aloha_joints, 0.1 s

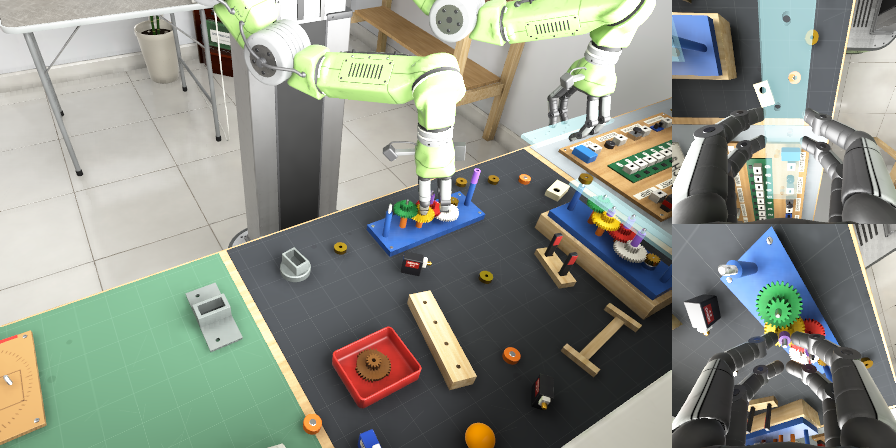R joints -31 -15 50 68 42 -115 -77, 440 37 77, 10 14 -99, -83 56 0, 13, tips 19 -14 146, 18 16 146, -18 9 144, -18 -8 144. L joints 30 -14 60 67 60 -148 30, 427 396 148, 0 -1 -100, -100 1 0, 38, tips 19 26 146, 18 -27 146, -18 -27 146, -18 27 145. Torso joints 736. Base. Camera 953 -506 688, -61 39 -69, 49 87 6
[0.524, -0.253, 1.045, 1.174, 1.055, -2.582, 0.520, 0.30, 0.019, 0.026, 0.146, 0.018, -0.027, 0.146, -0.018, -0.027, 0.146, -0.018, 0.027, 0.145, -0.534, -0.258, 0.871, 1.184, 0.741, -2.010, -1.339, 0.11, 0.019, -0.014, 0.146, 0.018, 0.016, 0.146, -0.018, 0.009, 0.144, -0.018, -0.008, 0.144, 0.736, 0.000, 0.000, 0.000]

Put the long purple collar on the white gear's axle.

[0.524, -0.254, 1.047, 1.174, 1.056, -2.584, 0.521, 0.18, 0.019, 0.004, 0.137, 0.018, 0.007, 0.131, -0.018, 0.007, 0.132, -0.018, -0.008, 0.129, -0.534, -0.260, 0.871, 1.186, 0.740, -2.009, -1.340, 0.20, 0.019, -0.019, 0.146, 0.018, 0.020, 0.146, -0.018, 0.016, 0.146, -0.018, -0.016, 0.146, 0.736, 0.000, 0.000, 0.000]
